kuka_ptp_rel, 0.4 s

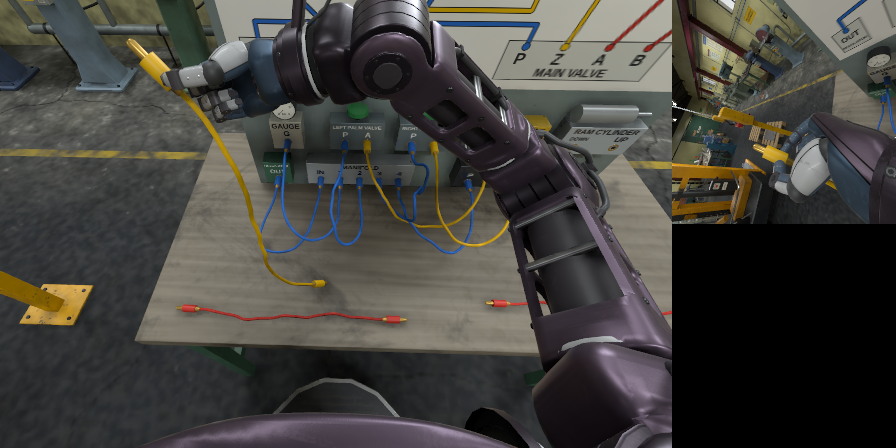R joints 72 19 -50 120 78 -56 125, 372 164 1293, -45 89 0, 78 39 -49, 4, tips 15 26 91, 15 47 93, 5 38 53, -9 36 47, -18 35 43. Torso joints 736. Base. Head 2 56. Camera 122 0 1445, 56 2 -83, 3 -100 0

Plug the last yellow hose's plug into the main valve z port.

PTP_REL {A1 1.36, A2 -0.44, A3 2.40, A4 -1.21, A5 3.33, A6 0.07, A7 0.69}
GRIP(0.0)
